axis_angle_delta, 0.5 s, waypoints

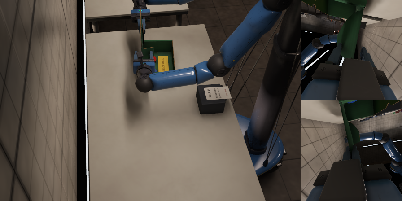R 577 -117 1079, -8 98 -17, -100 -8 3, 8. L 570 62 1079, 2 -99 -17, 100 2 0, 60. Base. Camera 544 1410 2299, 0 -66 -75, -100 1 0

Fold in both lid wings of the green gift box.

right position: -0.1 0.1 0.0; rotation: -0.52 -0.71 -0.48 0.2; gripper: 0.0
left position: 0.1 -0.3 0.0; rotation: 0.50 -0.09 -0.86 1.1; gripper: 2.0
base: 0.0 0.0 0.0
